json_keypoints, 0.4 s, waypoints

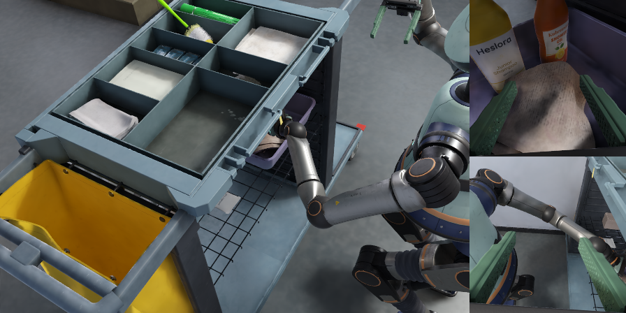R 289 -126 1116, -4 93 -37, 100 2 -5, 80. L 639 -5 760, 75 -47 -46, -53 -85 -1, 80. Camera 5 993 1904, 42 -52 -74, -85 -52 -11
{"right": {"points": [294.2, -237.1, 1160.7, 239.4, -127.0, 1118.5, 339.2, -124.7, 1113.4]}, "left": {"points": [548.8, 51.0, 815.9, 613.1, -47.3, 760.2, 665.8, 37.7, 760.8]}}

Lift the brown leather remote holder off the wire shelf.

{"right": {"points": [293.9, -236.9, 1161.0, 239.1, -126.9, 1118.6, 339.0, -124.5, 1113.6]}, "left": {"points": [522.2, 102.2, 862.2, 580.6, -0.3, 807.7, 637.9, 81.6, 806.7]}}
